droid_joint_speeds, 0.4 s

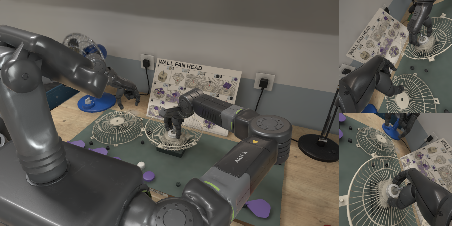R joints 93 24 -99 84 86 -46 11, 542 2 99, 0 -1 -100, 61 79 -1, 48, tips 15 15 124, 24 78 125, 7 78 125, -10 40 64, -22 39 59. L joints 102 51 -99 90 98 -53 -1, 551 211 172, 0 0 -100, -77 64 0, 32, tips 15 -14 124, 15 -79 125, 6 -43 74, -10 -40 66, -21 -39 59. Torso joints 347. Base. Camera -187 -304 714, 76 34 -55, 40 -92 -1

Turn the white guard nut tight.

[-0.44, -0.26, 0.78, -0.81, 0.76, -0.89, -2.35, 0.57, 0.000, 0.008, 0.000, -0.002, -0.006, 0.000, 0.000, -0.005, 0.000, 0.000, 0.000, 0.003, 0.002, 0.000, 0.000, 0.00, 0.00, 0.00, 0.00, 0.00, 0.00, 0.00, 0.67, 0.000, 0.000, 0.000, 0.000, 0.000, 0.000, 0.000, 0.000, 0.000, 0.000, 0.000, 0.000, 0.000, 0.000, 0.000, 0.002, 0.000, 0.000, 0.000]
